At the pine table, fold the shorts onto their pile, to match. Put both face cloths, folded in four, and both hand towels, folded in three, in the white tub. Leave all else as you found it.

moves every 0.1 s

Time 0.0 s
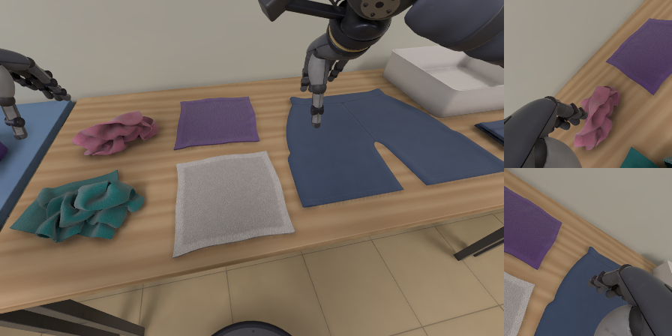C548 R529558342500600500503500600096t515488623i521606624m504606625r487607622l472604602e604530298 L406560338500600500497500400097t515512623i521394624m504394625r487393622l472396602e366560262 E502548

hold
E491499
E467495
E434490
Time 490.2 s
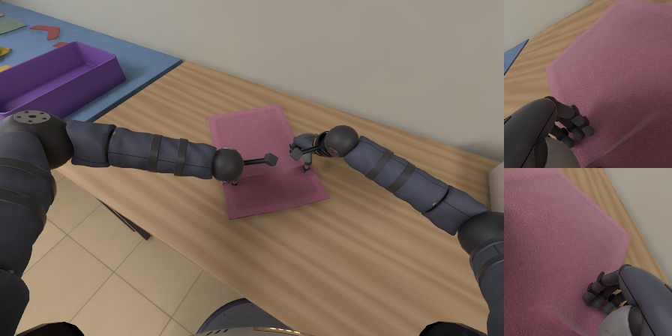C553 R540641364499600503466497594051t515514624i521579625m504580625r487579622l472581609e607598285 L487642350500600502517502401040t515477623i521425625m504421625r487425621l472423609e416566314 E500553

Rt501519497i500492499m500496499l500497500 Lt500498500m500504500r500504500l500504500
Rt501519497i500492499m500494499r500497500l500498500 Lt500501500
R500506501i500493500m500495500r500496500l500496500 Lt500502500i501500500r500501500l501500500
R500506500t501504500m500495500r500495500l500495500 Lt500503501i500499500m500502500r500498500l500498500
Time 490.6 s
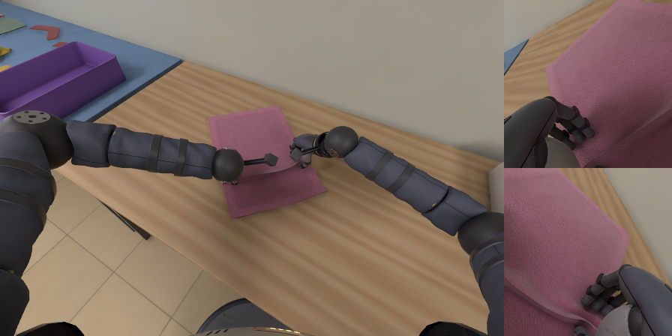C553 R539642364499600503466497594026t516533621i521572625m504575624r487574621l472576609e607598285 L487642350500600502517502401036t515476623i521427625m504424625r487428621l472426609e416566313 E500553

Rt500498501r500495500l500494500 Lt500504501r500497500l500497500
R501506499t500496502i500498500m500497501r500495500 Lt500504501
R501507499t500495502l500497500 Lt500505501
Rt500495502l500498500 Lt500503501i500501500m500503500r500501500l500501500
Rt500493501i500500501r500501500l501500500 Lt500498500m500501500r500505500l500505500
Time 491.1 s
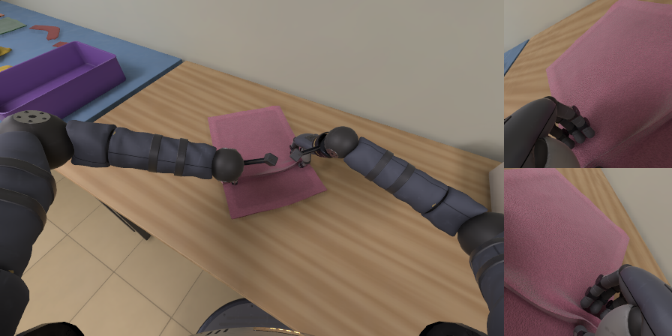C553 R539642364499600504466496594024t516533622i521570625m504572625r487568621l472570609e607598285 L487642350500600502517503401037t515477624i521427625m504425625r487426621l472424609e416566313 E500553

Rt500491502i500501501m500500501r500503500l500503500 Lt500493499i500504500m500501500
Rt499489502i500502500m500501500r500505500l500505500 Lt501490498i500505499m500502499
R501507499t499490502 Lr500502500l500502500
R501507499t499489502i500502500 L500504501t500496500i500502500m500502500r500502500
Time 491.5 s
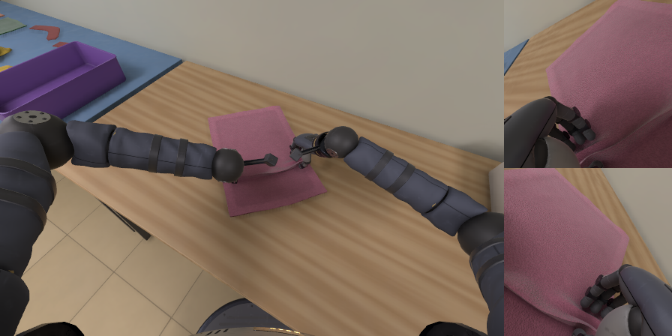C553 R539641364499600504466496594028t515529623i521571625m504572625r487572621l472574609e607598285 L487642350500600502517502401026t516470622i521431624m504427624r487431621l472429609e416566313 E500553

Rt500488502 L500504501t500501501l500502500
Rt500487502m500500501 L500504500500500500500t500503501i500499501
R501507499t500493501i500499500m500498501r500498500l500498500 Li500500501m500501500r500502500l500502500
R501507499t500501500i500498500m500500501r500495500l500495500 Lt500504501
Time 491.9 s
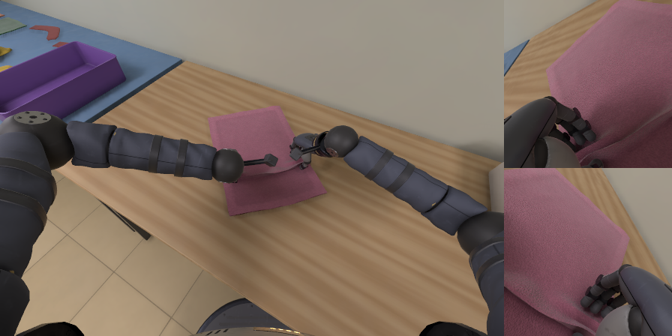C553 R539641364499600503466497594033t515525624i521572625m504572625r487572621l472574609e607598285 L487642350500600503517503401025t516469623i521432625m504427625r487433621l472431609e416566313 E500553

R501507499499500500500t500507499i500496499m500499499 Lr500502500l501502500
Rt501508499 Li500499500m500501501
Rt501509498i500496499m500498499r500498500 Lt500502501i500500499m500502501
R501506500t501512497i500494499m500497500l500499500 Lt500498500i500502499m500503500
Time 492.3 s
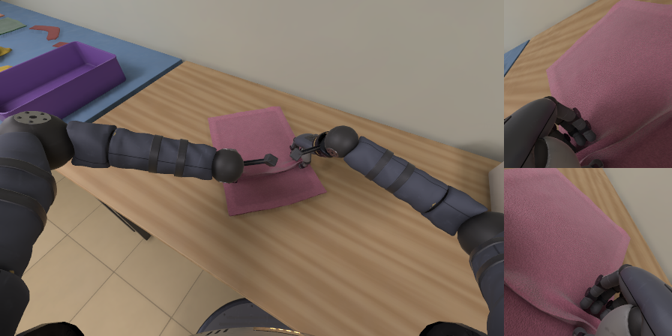C553 R539641364499600503466497594025t515531623i521569625m504571624r487568621l472570609e607598285 L487642350500600503517503401025t516469623i521432625m504428625r487434621l473433609e416566314 E500553

Rt501514496i500492498m500496499 L499504500t500496499i500504499m500503499
Rt502515495i499490498m500495499r500499500l500498500 Lt501489497i500506499m500505499
Rt501510497m500496500r500498500l500497500 Lt501487496i500507498m500505499r500501500l500501500
R500505499t501505499r500497500 L499504500i500506499
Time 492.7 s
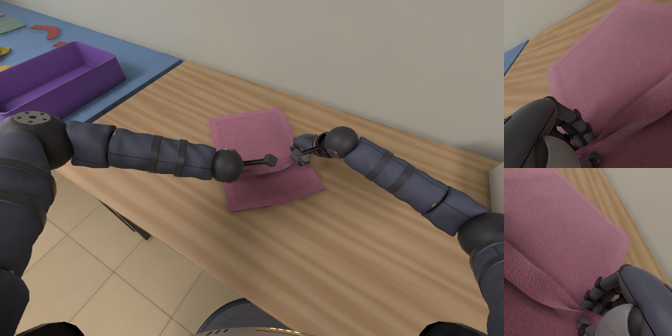C553 R539642364499600503466497594008t516542620i521563624m504566623r487566621l472568609e607598284 L487642350500600503517503401012t516461621i521437624m504432624r487435621l473433609e416566313 E500553

R501506499t500502500i500496500r500497500l500497500 Lt500496500r500502500l500502500
Rt500499501i500497500r500497500 Lt500500501i500502500r500502500
Rt500498501i500498500m500499501l500498500 L499504500t500498500i500503500m500502500r500502500l500502500
Rt500498501r500498500l500498500 Lr500502500l500502500
Rt500500501i500497499m500498500 Lt500496499i500504499m500503500r500502500l500502500
R501507499t501506498i500494498m500497499 Lt500492498i500506499m500504500r500502500l500502500
Rt501510497i500492498m500496499r500499500l500499500 L500504500t501489496i500508498m500505499
Rt502515494i500489497m500495499 Lt501485494i499511497m500506499r500502500l500501500
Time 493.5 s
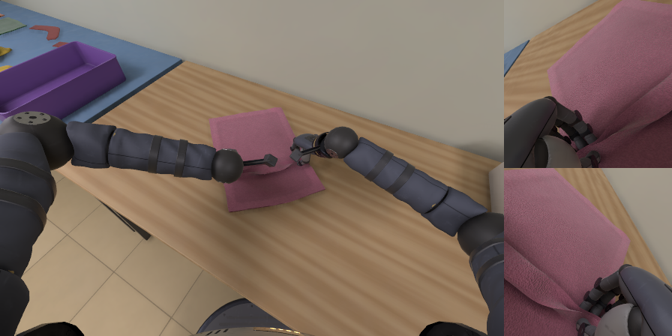C553 R539642364499600504466496594007t516542621i521562624m504564624r487561621l472563609e607598285 L487642350500600503517503401007t516459622i521438625m504436624r487439621l473437609e416566313 E500553

Rt502517493i499488497m500494499r500499500 Lt502482492i499513496m500507498r500502500l500502500
Rt502519491i499486495m500493498r500498500l500499500 Lt502480491i499514495
Ri499485495l500498500 Li500515495m500506498r500502500l500502500
R502507499t503520490m501493498r500498500 Lt502480490
Lt502479490m500506498l500501500
Li499516495m500506498r500501500l500501500
Ri500485495r500499500l500499500 Lt502479490
Rm500493498 Li499516494m501507498r500501500l500501500
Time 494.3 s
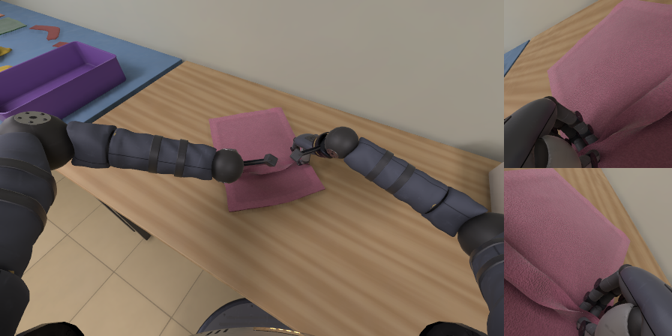C553 R539642364499600504466496594004t516543621i521562625m504562624r487558622l472560609e607598285 L487642350500600503517503401004t516458622i521439625m504439624r487443621l473441609e416566313 E500553

Ri500484495 Lt502478489i499516494r500501500l500501500
hold
Rt502521490r500499500 Lr500501500l500501500
Rm500493498l500499500
Li499516494
R501506499 L500504499m500507498
R501500499i499484494r500499500 L500498500
R501492499t502522489 L500489500r500501500
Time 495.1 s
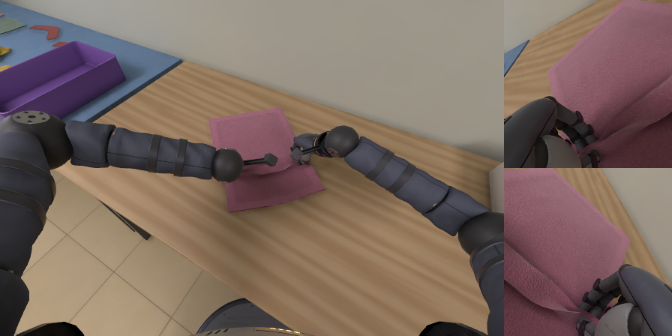C553 R540641364499600503466497594004t516542622i522561625m504561625r487557622l472559609e607598284 L487641350500600503517503401004t517458622i522440625m504440625r487444622l472442609e416566313 E500553

R501480501498500499500 L499478501t502477489i498517494m500507497
R499470502m500493497 L498469501
R498466501 L498465501m500507497r500501500l500501500e494479500
R499466501500501500500i498484494l500499500 L498466501499501500500m500508497e495476500
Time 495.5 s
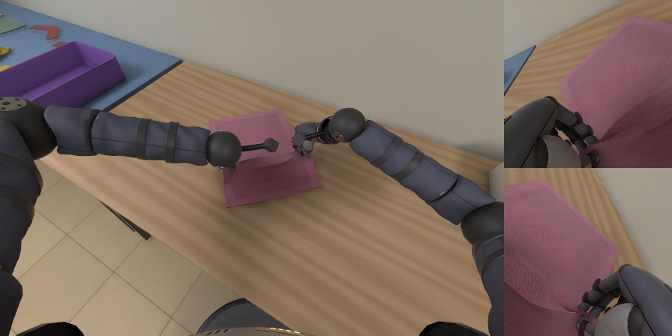C553 R539629364500600502466498594004t517542622i522561625m504561625r487557622l472559609e608594287 L486628350500600503517503401004t516458622i521440625m504440625r487444622l472443609e414560313 E500553

R499466502 L498466503500501501500t503476488i499518493
R498467502501502500500 L498466503501501501500r500501500
R497466502 L497466503501501501500
R497465501501502500500 L496467503501502500500
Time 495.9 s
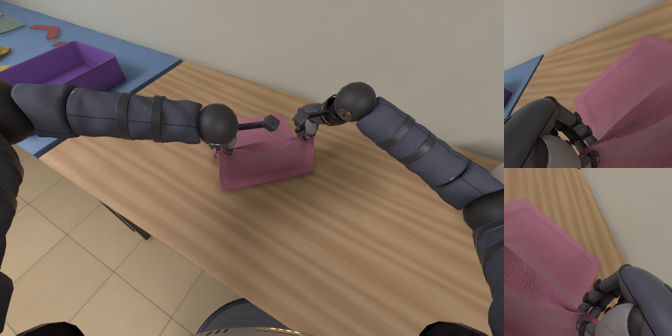C553 R538615365500600503468497595004t516542622i521561625m504561624r487557622l472558609e607589291 L485615351499600503515504401004t515458622i520440625m504440625r487445622l472443609e411551312 E500553

R497466501501502500500 L496466504e494480496
R497467501501502500500 L497466505501501500500e494479496
R498467501501502500500 L497467504501501501500e495481496
R499467501501502501500 L497468504501502501500e497483496
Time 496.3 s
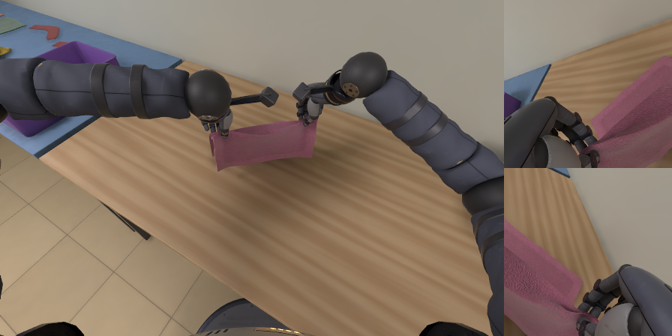C553 R537599365499600505471495596004t516543622i521561625m504561624r487557622l472558609e605584296 L484598353499600505513505401004t516458622i520440625m504440625r487445622l472443609e409543310 E500553

R498467500502502501500 L497468504502502501500
R498467499502503500500 L496467503502503500500
R497468496502504500500 L494468502502504500500
R495469494502505500500e496485509 L493469501502505500500
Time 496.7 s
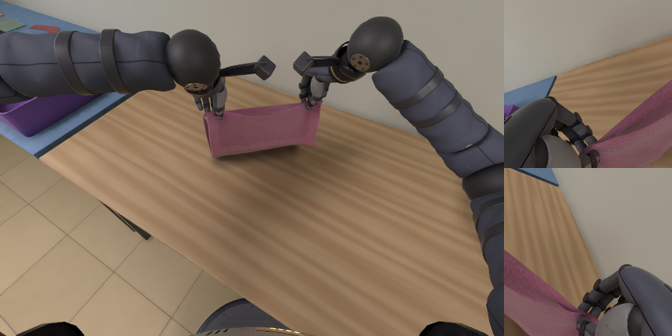C553 R536587365499600507475493597004t516543622i521561625m504561624r487557622l472558609e604578300 L482586355499600508508508401003t516458622i520439625m504440625r487445622l472443609e406537308 E500553

R494469491503505500500e496483509 L492469499503505500500
R493469489503505500500 L492469498503505501500l500501500
R492469487502506500500 L491469497503505501500
R491469486502506500500 L491469497502506500500e487487487
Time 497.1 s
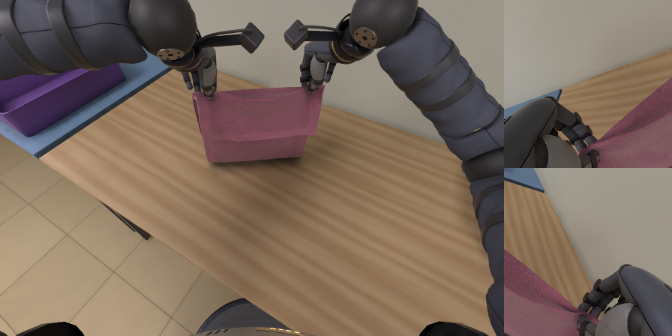C553 R533573361499599511483489598004t515543622i521561625m504561624r487557622l472558609e601571304 L479573354499599512501512401003t516458622i519439625m504440625r487445622l472444609e401532304 E500553

R489469484503505500500e490480511 L489470496502506500500
R489470483503505500500e496472508 L489471496503505500500
R492476486502504500500e499470505 L491477496502504500500
R495484490501503500500e502476502 L494483497501503500500
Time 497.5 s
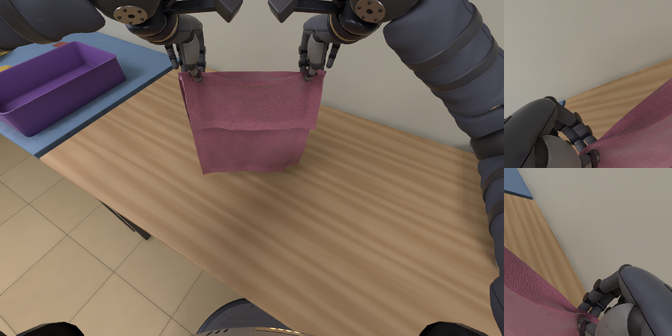C553 R529560354500599516491484598003t515543622i521561625m504561625r487557622l472558609e599560308 L474560353500599516492516402003t516457622i519439626m503441625r487445622l472444609e396527298 E500553

R498492495e500486501 L497492499
Rm500492497e500493500
L500500500501500500500
R500500500
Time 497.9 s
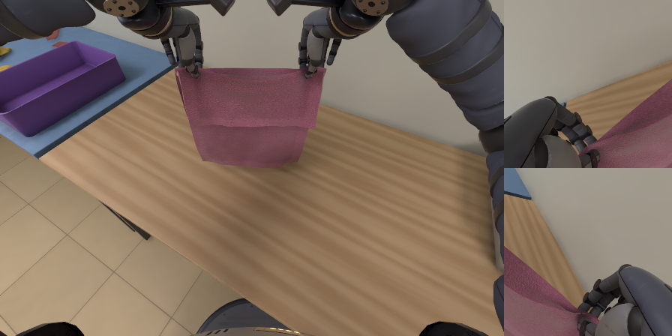C553 R528559353500599516492484598003t515543622i521561625m504561625r487557622l472558609e599557308 L474559353500599517492517402003t516457622i519439626m503441625r487445622l472444609e394527297 E500553

hold
hold
hold
hold
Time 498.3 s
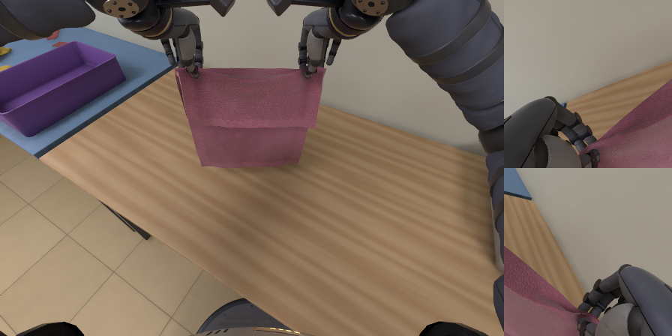C553 R528559353500599516492484598003t515543622i521561625m504561625r487557622l472558609e599557308 L474559353500599517492517402003t516457622i519439626m503441625r487445622l472444609e394527297 E500553

hold
hold
hold
hold
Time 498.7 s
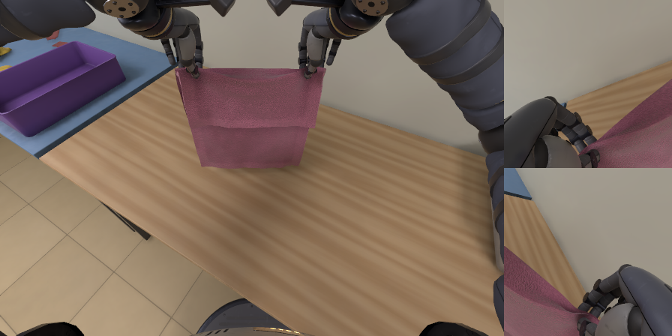C553 R528559353500599516492484598003t515543622i521561625m504561625r487557622l472558609e599557308 L474559353500599517492517402003t516457622i519439626m503441625r487445622l472444609e394527297 E500553

hold
hold
hold
hold
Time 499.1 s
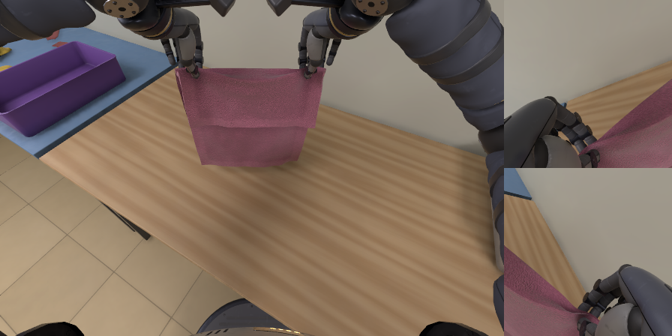C553 R528559353500599516492484598003t515543622i521561625m504561625r487557622l472558609e599557308 L474559353500599517492517402003t516457622i519439626m503441625r487445622l472444609e394527297 E500553

hold
hold
hold
hold
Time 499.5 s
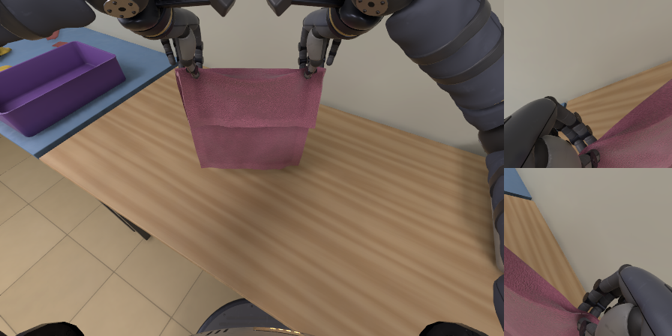C553 R528559353500599516492484598003t515543622i521561625m504561625r487557622l472558609e599557308 L474559353500599517492517402003t516457622i519439626m503441625r487445622l472444609e394527297 E500553

hold
hold
hold
hold
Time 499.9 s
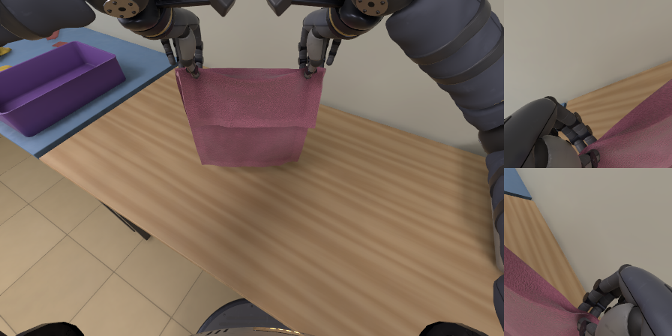C553 R528559353500599516492484598003t515543622i521561625m504561625r487557622l472558609e599557308 L474559353500599517492517402003t516457622i519439626m503441625r487445622l472444609e394527297 E500553

hold
hold
hold
hold
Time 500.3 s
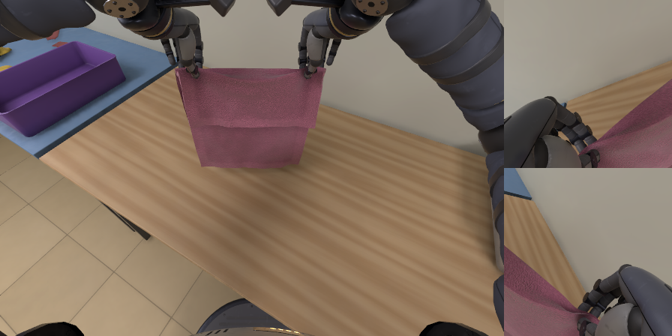C553 R528559353500599516492484598003t515543622i521561625m504561625r487557622l472558609e599557308 L474559353500599517492517402003t516457622i519439626m503441625r487445622l472444609e394527297 E500553

hold
hold
R500499500 L500499500
R500494500e500494500 L500494500e500495500
R500487500e500487500 L500486500e500487500
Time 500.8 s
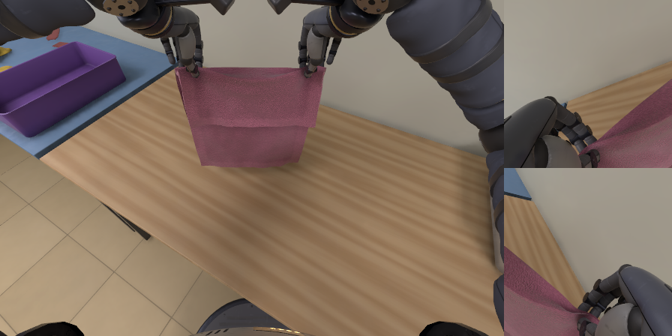C553 R528559353500599516492484598003t515543622i521561625m504561625r487557622l472558609e599556308 L474558353500599517492517402003t516457622i519439626m503441625r487445622l472444609e394527297 E500553

R500480499e500481500 L500479499e500480500
R500475499e499477501 L500474499e501477500
R500475499e499477501 L500475499e501478500
R500478500500501500500e500479500 L500479500e500479500
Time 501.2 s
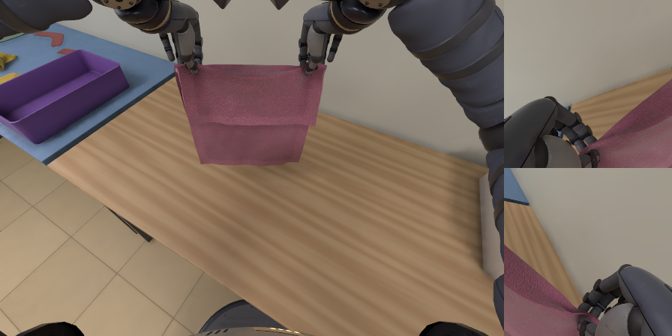C553 R528557353500599516492484598003t515543622i521561625m504561625r487557622l472558609e598557309 L474557353500599517492517402003t516457622i519439626m503441625r487445622l472444609e395527297 E500553

R500478500e500478500 L500478500e500478500
R500477500e500478500 L500477500e500478500
R500478499e500479500 L500478499e500479500
R500480499e501480499 L500480499e500479500
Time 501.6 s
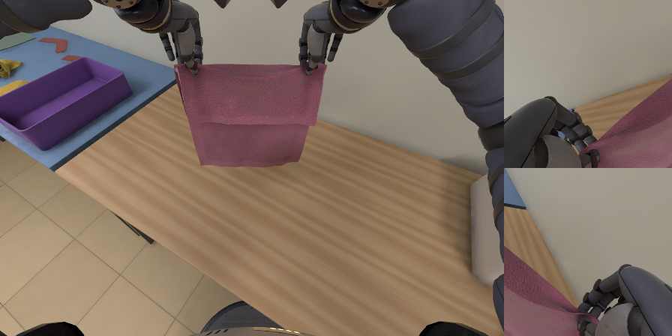C553 R528557353500599516492484598003t515543622i521561625m504561625r487557622l472558609e598557309 L474557353500599517492517402003t516457622i519439626m503441625r487445622l472444609e395527297 E500553

R500480500e501480499 L500480500e500479500
R501483500e502482499 L500483500e499481500
R501490500e502488499 L500490500e499486500
R500497500
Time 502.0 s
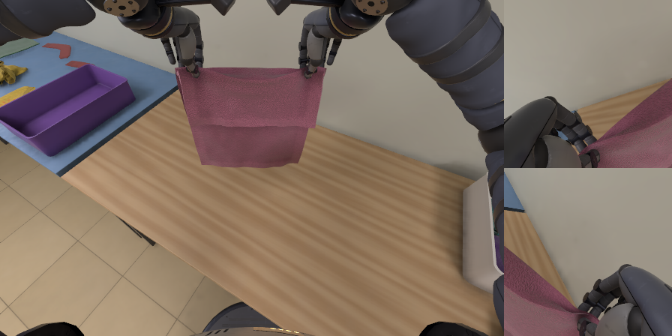C553 R528559353500599516492484598003t515543622i521561625m504561625r487557622l472558609e598557308 L474559353500599517492517402003t516457622i519439626m503441625r487445622l472444609e395527297 E500553

hold
hold
hold
hold
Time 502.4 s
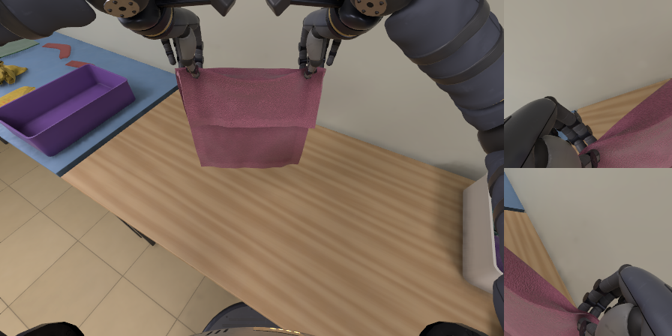C553 R528559353500599516492484598003t515543622i521561625m504561625r487557622l472558609e598557308 L474559353500599517492517402003t516457622i519439626m503441625r487445622l472444609e395527297 E500553

hold
B500500497
B500500491
B500500484
B500500478
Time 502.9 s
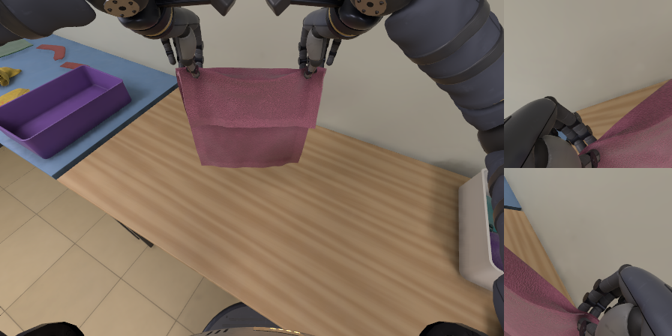C553 R528559353501599516492484598003t515543622i521561625m504561625r487557622l472558609e599557308 L474559353500599517492517402003t517457622i519439626m503441625r487445622l472444609e395527297 E500553

B500500473
R502499499 B500500469
B500500464
B500500458
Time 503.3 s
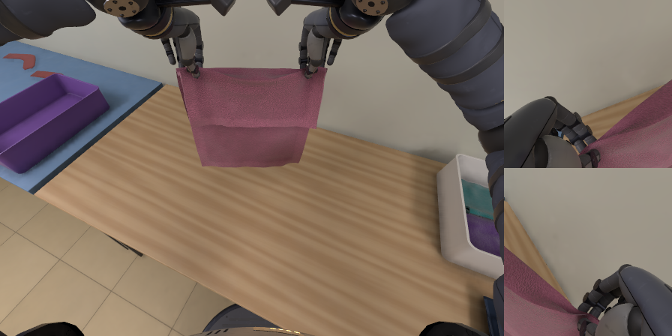C553 R529559353500599516492484598003t514543622i521561625m504561625r487557622l472558609e599557308 L474558353500599517492517402003t517457622i519439626m504441625r487445622l472444609e395527297 E500553

R501500500 L501500500 B500500453
B500500449
Ri499484494 B500500445
B500500440
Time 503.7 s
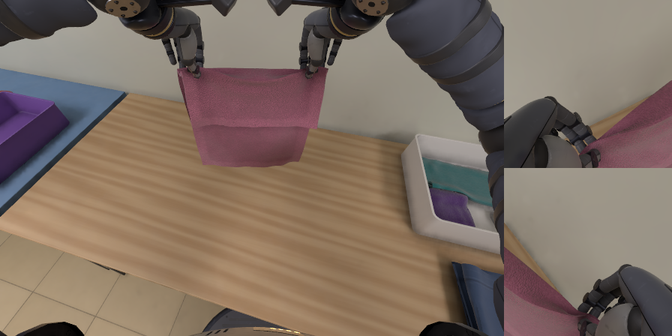C553 R529559353500599516492484598003t514543622i521560625m504561625r487557622l472558609e601557306 L474559353500599517492517402003t517457622i519439626m504441625r487445622l472444609e397527299 E500553

L500499499 B500500436
B500500433
B500500430
B500500427
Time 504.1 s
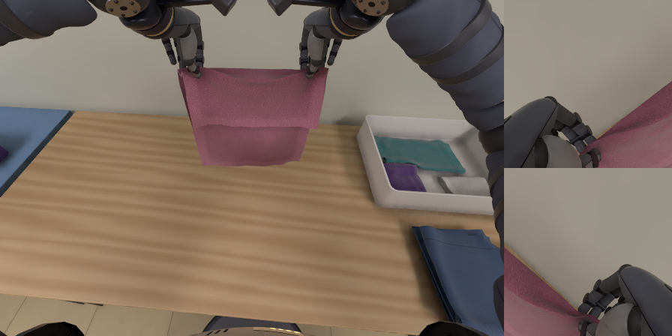C553 R529559353500599516492484598003t513543621i521560625m504561625r487558622l472558609e599557308 L474559353500599517492517402003t518457622i519439626m504441625r487445622l472444609e395527297 E500553

R501499499 B500500423
B500500421
L501499500500501500500 B500500419
R501500499r500498499 B500500417
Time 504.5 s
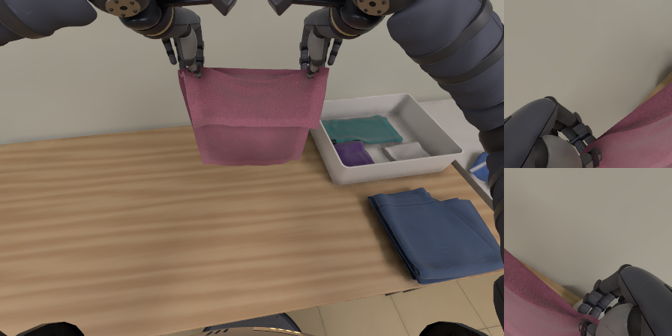C553 R529559353500599516492484598003t513543621i521560625m504561625r487558622l472558609e602557305 L474558353500599517492517402003t519457622i519439626m504442624r487445622l472444609e397527300 E500553

L500500499 B500500415
B500500414
B500500414
B500500413
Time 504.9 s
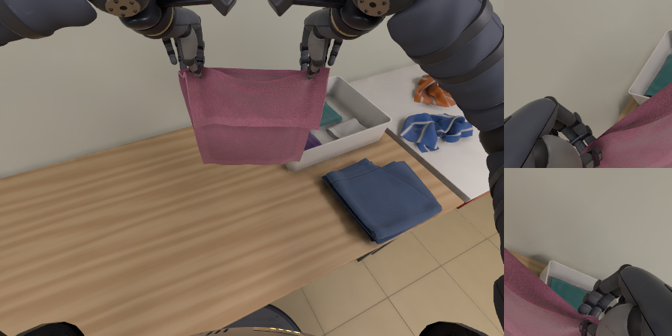C553 R529559353500599516492484598003t512543621i521560625m504561625r487558622l472558609e599557308 L475559353500599517491517402002t520457622i519439626m504442624r487445622l472444609e395527297 E500553

Rt506523489 Lr500501500 B500500413
B500500414
B500500415
B500500415
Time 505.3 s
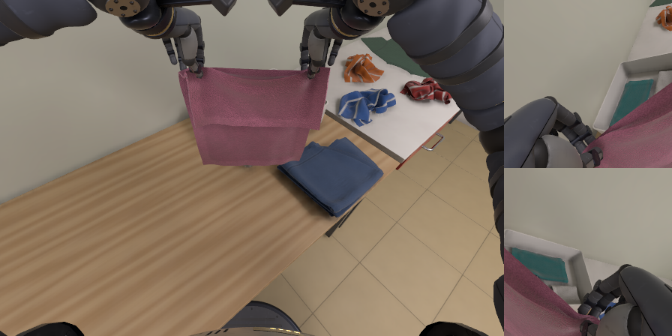C553 R529559353500599516492484598003t511543621i521559625m504561625r487558622l472558609e599557308 L475559353500599517491517402002t521457622i519439626m504443624r487446622l472444609e395527297 E500553

B500500416
B500500418
B500500421
B500500424
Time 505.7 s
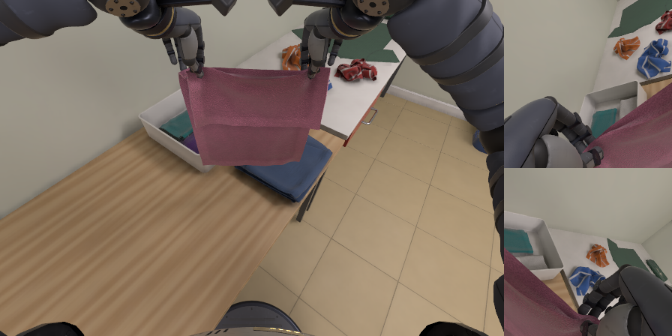C553 R529559353500599516492484598003t510543621i521559625m504561625r487559622l472558609e599557308 L475559353500599517491517402001t522457622i519439626m504443624r487446622l472444609e395527297 E500553

Ri500485494r501497499 B500500426
B500500429
B500500433
Rm501491497l501499500 B500500437
